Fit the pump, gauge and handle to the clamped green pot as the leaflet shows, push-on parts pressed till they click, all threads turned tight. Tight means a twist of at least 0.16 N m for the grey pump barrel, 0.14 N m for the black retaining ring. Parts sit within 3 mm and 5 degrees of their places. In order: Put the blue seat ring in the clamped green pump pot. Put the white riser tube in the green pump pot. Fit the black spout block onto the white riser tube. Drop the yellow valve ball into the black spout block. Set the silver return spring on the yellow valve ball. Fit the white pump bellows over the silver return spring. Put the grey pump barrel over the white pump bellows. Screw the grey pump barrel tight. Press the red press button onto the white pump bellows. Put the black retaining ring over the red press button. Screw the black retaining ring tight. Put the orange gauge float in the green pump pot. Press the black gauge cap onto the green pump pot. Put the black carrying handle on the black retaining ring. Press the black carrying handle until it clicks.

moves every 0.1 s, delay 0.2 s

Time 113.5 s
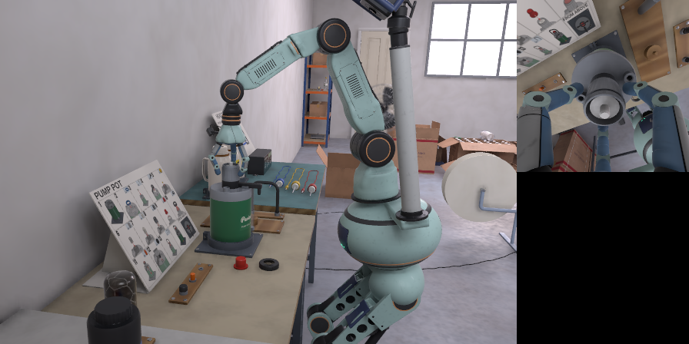C513 R482579589499600500589500545066t500459646i536521647m465521646e557474597

R500500500500448500500
R500500500501449500500
R500500500501448500500
R500500500500448500500
R500500500500447500500
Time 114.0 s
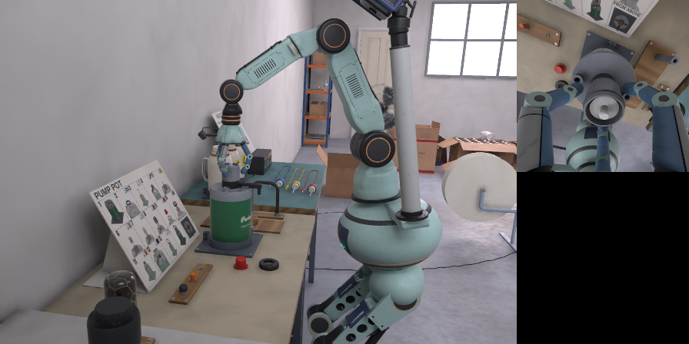C513 R482579589500600500516500599066t500459647i536520647m465521646e557474597

R500500500500448500500
R500500500501451500500
R500500500501470500500
hold
hold
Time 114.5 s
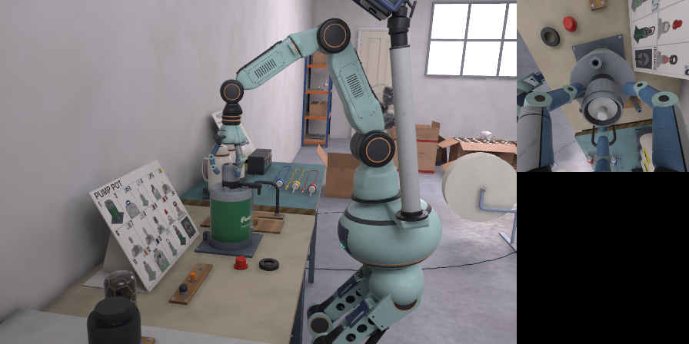C513 R482579589499600500430499572066t500459647i536520647m465521646e558474597

Rt500505500i496498500m504497500
hold
Rt500506500i496498500
Rt500506500i496498500m499500500
Rt500506500i496498500
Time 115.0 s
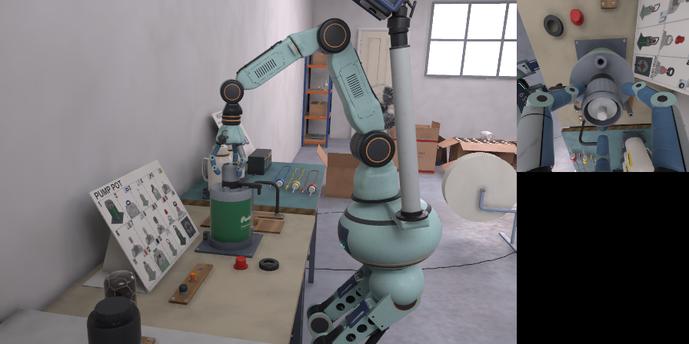C513 R482579589499600500428499569059t500463647i533519647m467519646e558474597

Rt500500499i496497500
Rt500499499i496497500
Rt500504499i498499499m502499500
Rt500509498i494497498m507496499
Rt500513497i490495496m511494497
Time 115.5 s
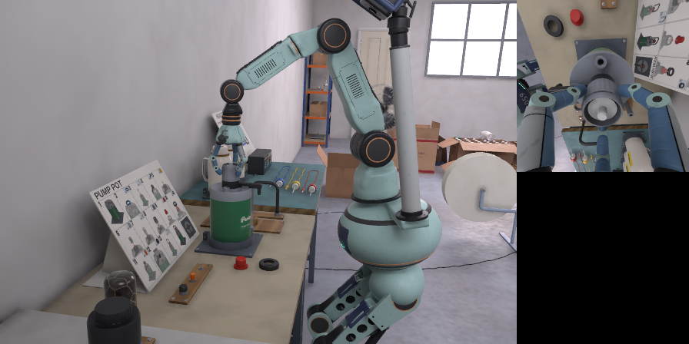C513 R482579589499600500428499569055t500466647i529516647m467519646e558474597

R500500501500503500500i489493496m512493497
R499500501499520500500i489493496m511493497
R499500501499538500500
R500500500500547500500m510492497
R500500500500546500500
R500500500500534500500
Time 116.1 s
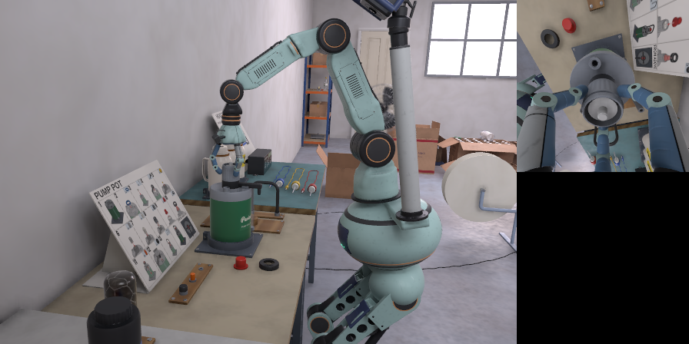C513 R482579589500600500460500591052t500467647i528516646m469519646e557474597

R500500500500523500500
R501500500500518500500
R501500500499517500500
R501500500499517501500i488494496m509491497
R501500499500517501500
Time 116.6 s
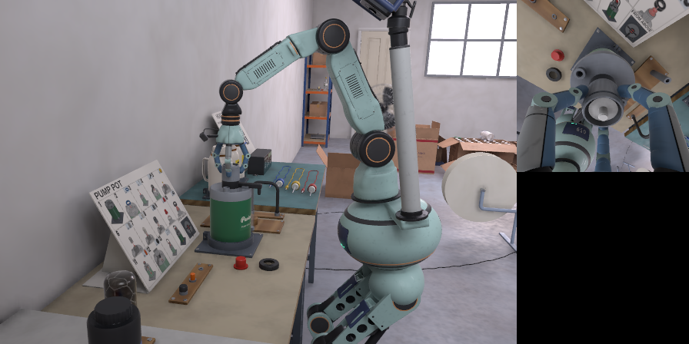C513 R481579589500600500512500599052t500468647i529516646m469519646e557474597

R501500499500517500500
R500500499500517499500m508489497
R500500499500517500500
R501500499500516500500
R501500500500512500500i486496496
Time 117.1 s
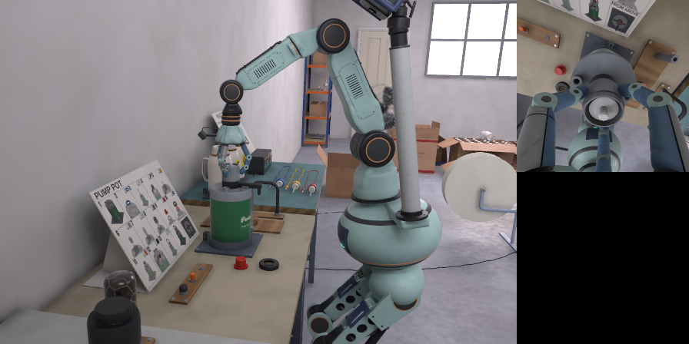C513 R481579589500600500543500590052t500468647i530515646m469520646e557474597

R500500500500508500500
R500500500500507500500i484498496m508492497
R500500500500499500500
hold
hold
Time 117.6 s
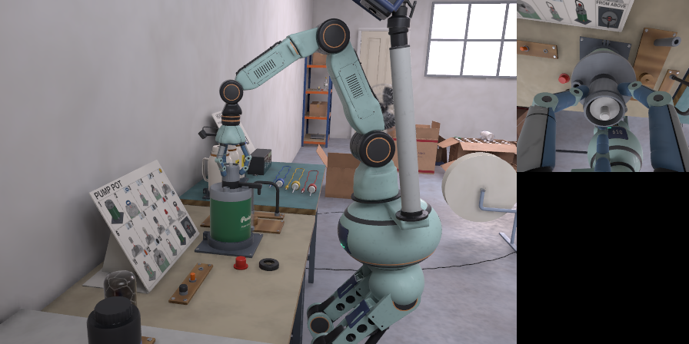C513 R481579589500600501557500582052t500469647i531515646m469518646e557474597

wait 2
Rt500507498i488497497m508494498
Rt500503499i495499499m503498499
Rt500499500i501500500m499500500
Rt500497500i502502500m497501500
Rt500495500i504503500m496502500
Rt500491500i505505500m495504500
Rt500493500i503503500m498502500
Rt500497500i501502500m501501500
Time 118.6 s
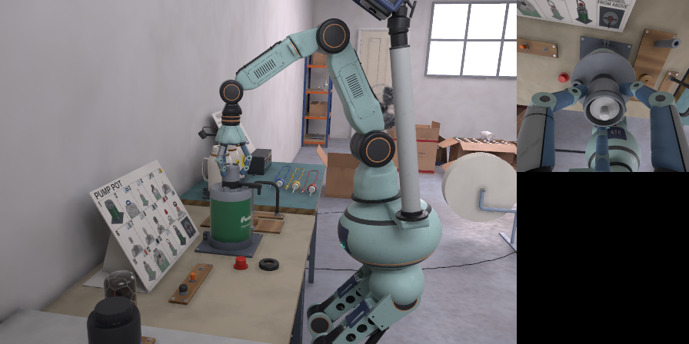C513 R482579589500600501555500584060t500464647i534518647m465519646e557474597

R500499500
R500490500
R500480500t500505500i496498500m504498500
R502472497500499500500
R503468492500496501500t500510498i487493497m512493498
